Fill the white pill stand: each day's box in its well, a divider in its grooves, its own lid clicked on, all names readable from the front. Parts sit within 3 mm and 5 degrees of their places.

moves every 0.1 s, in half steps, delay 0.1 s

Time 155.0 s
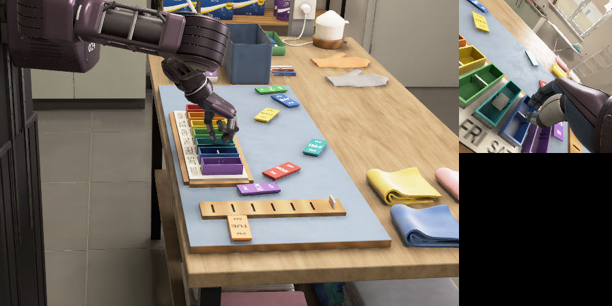C524 R503670655500600500598500520010t513528604i520550605m506550605r492534555l482533550e494597590

B498491543
B498489553
B498488560
B498487567
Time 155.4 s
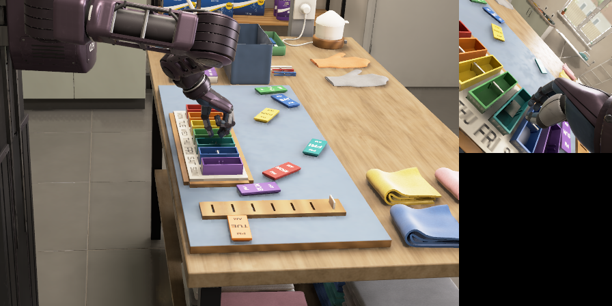C524 R501670663500600500595500532010t513528604i520550605m506550605r492534555l482533550e500597598

B497485573
B497484576
B497484579
B497484578
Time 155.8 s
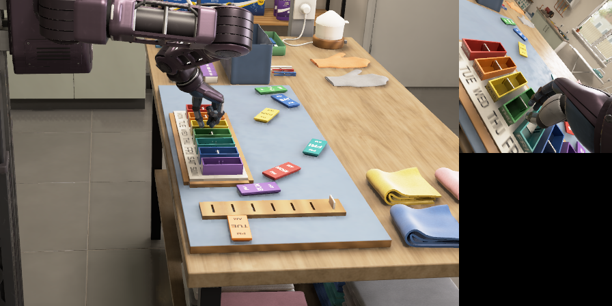C524 R494670677500600500586500551010t513528604i520550605m506550605r492534555l482533550e507597613

B497484577
B498485575
B498486571
B498487566
